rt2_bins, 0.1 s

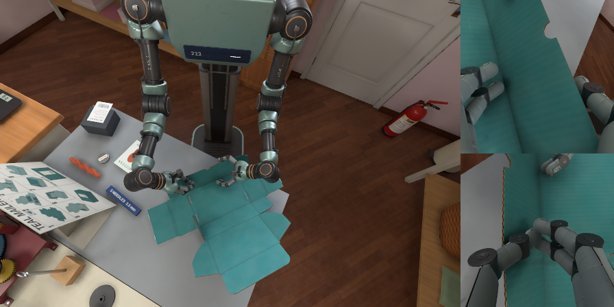R 490 -89 64, -23 60 -77, 89 44 8, 0, tips 0 -4 144, 12 4 146, -12 4 146. L 416 35 45, -20 -80 -56, -90 -7 42, 79, tips 0 48 145, 12 -50 147, -12 -46 148. Base. Camera 755 36 914, -44 4 -90, -4 100 7

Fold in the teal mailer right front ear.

0 122 131 129 128 128 120 254 128 128 128 128 128 128 128 128 128 128 132 128 128 128 127 87 128 128 128 128 128 128 128 126 128 128 128 128
